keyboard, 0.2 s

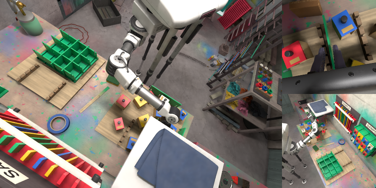R 219 750 33, -28 86 -42, -83 0 56, 20. Base. Camera 1753, 21 91 36, 97 -22 0

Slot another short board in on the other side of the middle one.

> d1 f17 w2
